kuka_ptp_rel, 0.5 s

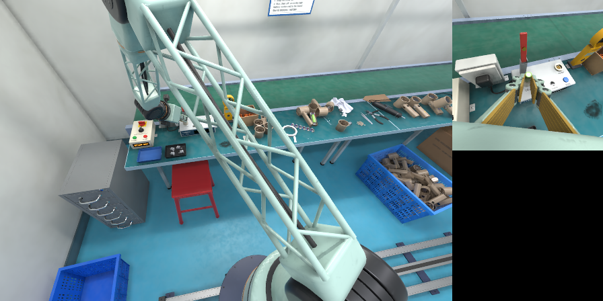R joints -30 53 101 -93 33 -40, 919 307 116, 61 -28 -74, -42 -91 0, 17. Torso joints 150. Camera 56 197 815, 63 -11 -77, -17 -98 0

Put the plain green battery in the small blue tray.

PTP_REL {A1 0.03, A2 -2.66, A3 0.12, A4 3.98, A5 -0.21, A6 -4.37}
GRIP(0.0)
